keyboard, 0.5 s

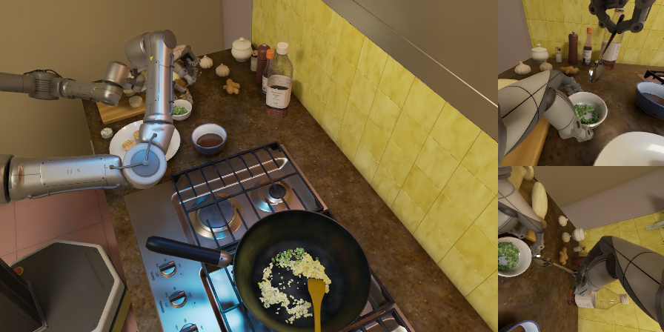R -166 724 1009, 58 81 0, 12 -9 99, 0, tips 18 40 122, 20 56 124, 7 47 71, -11 46 63. L -246 873 1026, 51 76 -40, -72 12 -68, 75, tips 11 -5 134, 26 -100 135, 7 -94 135, -11 -47 60. Camera 1814, 1 76 65, 100 -1 0

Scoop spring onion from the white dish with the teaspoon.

R> a7 f33 w5 k1 l10 L> x15
